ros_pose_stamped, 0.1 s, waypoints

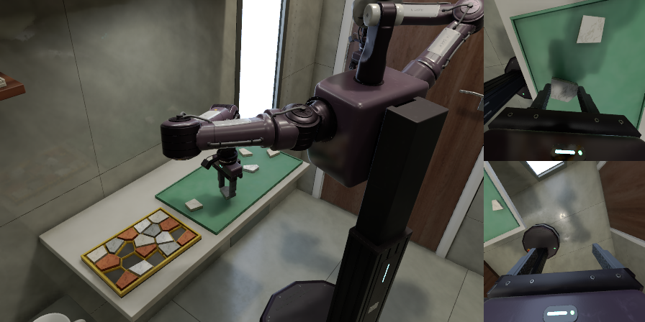R 354 -365 313, 0 0 -100, 0 -100 0, 110. L 319 279 63, 0 -1 -100, 100 5 0, 52. Base. Camera -572 862 908, 67 -48 -56, -56 -82 3
right_pose: {position: {x: 0.3545, y: -0.3653, z: 0.3131}, orientation: {x: -1.000, y: 0.000, z: 0.001, w: 0.001}}
right_gripper: {position: 0.1100}
left_pose: {position: {x: 0.3195, y: 0.2787, z: 0.0634}, orientation: {x: 0.690, y: 0.724, z: -0.002, w: 0.004}}
left_gripper: {position: 0.0524}
base: {forward: 0.0000, left: 0.0000, turn_left: 0.000}

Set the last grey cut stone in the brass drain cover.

right_pose: {position: {x: 0.3545, y: -0.3654, z: 0.3130}, orientation: {x: -1.000, y: 0.000, z: 0.000, w: 0.001}}
left_pose: {position: {x: 0.2936, y: 0.3949, z: 0.0633}, orientation: {x: 0.467, y: 0.884, z: -0.002, w: 0.001}}
left_gripper: {position: 0.0439}
base: {forward: -0.0003, left: 0.0003, turn_left: 0.000}
